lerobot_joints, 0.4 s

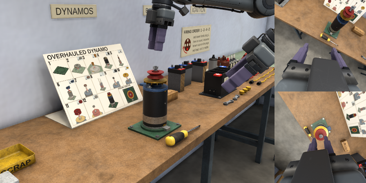R joints 11 -8 -2 94 -29 -97 -1, 510 -129 305, 15 9 -99, 53 -85 1, 27. L joints -34 13 -16 120 -9 -41 9, 326 108 250, 58 -34 -74, -39 -91 10, 80. Torso joints 726. Base. Camera 562 771 427, 1 -95 -30, -100 -1 -1
{"right_j1.pos": 11.0, "right_j2.pos": -8.3, "right_j3.pos": -1.9, "right_j4.pos": 93.6, "right_j5.pos": -28.7, "right_j6.pos": -96.9, "right_j7.pos": -1.1, "right_grip.pos": 29, "left_j1.pos": -34.1, "left_j2.pos": 13.0, "left_j3.pos": -16.4, "left_j4.pos": 119.6, "left_j5.pos": -9.3, "left_j6.pos": -41.0, "left_j7.pos": 9.0, "left_grip.pos": 85, "t1.pos": 726.1, "forward.pos": 0.0, "left.pos": 0.0, "turn_left.pos": 0.0}

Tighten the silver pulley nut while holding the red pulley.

{"right_j1.pos": 17.6, "right_j2.pos": -6.9, "right_j3.pos": -1.7, "right_j4.pos": 78.8, "right_j5.pos": -41.9, "right_j6.pos": -99.0, "right_j7.pos": -22.8, "right_grip.pos": 29, "left_j1.pos": -22.8, "left_j2.pos": 11.9, "left_j3.pos": -21.5, "left_j4.pos": 100.3, "left_j5.pos": -13.9, "left_j6.pos": -11.1, "left_j7.pos": 2.1, "left_grip.pos": 85, "t1.pos": 726.2, "forward.pos": 0.0, "left.pos": 0.0, "turn_left.pos": 0.0}
